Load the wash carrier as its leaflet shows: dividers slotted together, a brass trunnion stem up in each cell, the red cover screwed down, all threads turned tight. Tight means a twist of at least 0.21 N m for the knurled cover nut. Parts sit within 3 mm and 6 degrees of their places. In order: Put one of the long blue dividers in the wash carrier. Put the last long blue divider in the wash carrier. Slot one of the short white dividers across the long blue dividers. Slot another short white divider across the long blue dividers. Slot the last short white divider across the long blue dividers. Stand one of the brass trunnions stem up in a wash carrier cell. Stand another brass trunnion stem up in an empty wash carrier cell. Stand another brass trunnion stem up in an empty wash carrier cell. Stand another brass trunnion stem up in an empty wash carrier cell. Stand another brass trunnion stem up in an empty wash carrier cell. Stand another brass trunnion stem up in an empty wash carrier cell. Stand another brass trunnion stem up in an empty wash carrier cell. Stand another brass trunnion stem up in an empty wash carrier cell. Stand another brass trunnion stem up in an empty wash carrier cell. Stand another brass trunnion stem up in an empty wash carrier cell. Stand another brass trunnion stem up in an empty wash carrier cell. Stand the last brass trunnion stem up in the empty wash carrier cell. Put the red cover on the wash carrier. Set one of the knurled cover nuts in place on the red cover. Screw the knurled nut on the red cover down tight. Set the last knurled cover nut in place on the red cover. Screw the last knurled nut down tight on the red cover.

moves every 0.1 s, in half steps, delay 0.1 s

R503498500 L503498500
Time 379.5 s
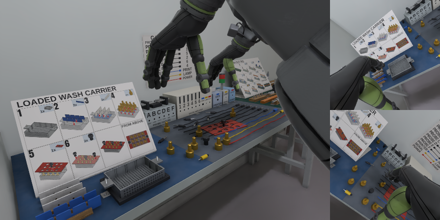C517 R546537425501600500430501572096t515488623i521606624m504606625r487607622l472604602e617491463 L507520356499600500569500428096t515512623i521394624m504394625r487393622l472396602e527506271

R503494500 L503492500
R503482500e499484498 L503480500e500486500
R504466499e499468498 L504466502e498472501
R503452500e499458498 L504452502e503454498
R503450500e499456498 L503450500e505448497
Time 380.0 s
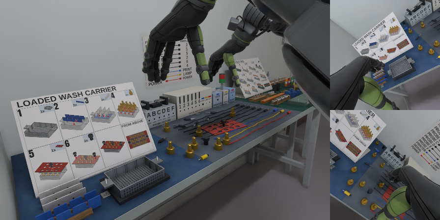C517 R546530425501600500430501572096t515488623i521606624m504606625r487607622l472604602e617485463 L508513356499600500569500428096t515512623i521394624m504394625r487393622l472396602e528499271

R504450499e498454497 L503450500e503452498
R503456498e499456498 L503454500e498460501
R502460499e497460500 L503458500e497468502
R503460500e497460500 L503458500e497466502
R503458500e499460498 L504458502e498462501
